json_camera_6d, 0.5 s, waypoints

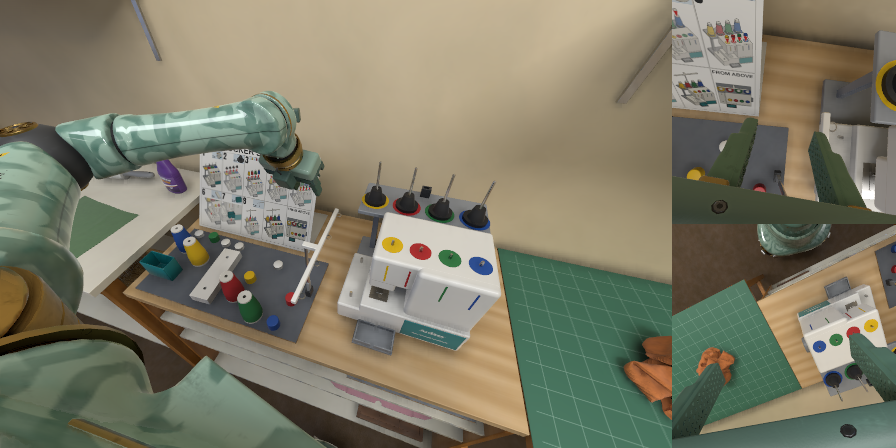R 245 -59 63, 0 71 70, -87 -35 35, 110. L -67 -84 575, 19 33 93, 91 28 -29, 46. Base. Head 30 45. Camera 646, 0 -71 -70
{"right": {"position": [0.245, -0.059, 0.063], "rotation": [-0.494, 0.613, -0.616, -0.869, -0.348, 0.352], "gripper": 0.110}, "left": {"position": [-0.067, -0.084, 0.575], "rotation": [0.358, -0.901, 0.247, 0.915, 0.285, -0.287], "gripper": 0.046}, "base": [0.000, 0.000, 0.000], "head": [0.519, 0.779]}

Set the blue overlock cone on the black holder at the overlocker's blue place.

{"right": {"position": [0.245, -0.059, 0.063], "rotation": [-0.494, 0.613, -0.616, -0.869, -0.347, 0.352], "gripper": 0.110}, "left": {"position": [-0.251, -0.061, 0.640], "rotation": [0.124, -0.971, 0.204, 0.989, 0.105, -0.101], "gripper": 0.046}, "base": [0.000, 0.000, 0.000], "head": [0.518, 0.778]}
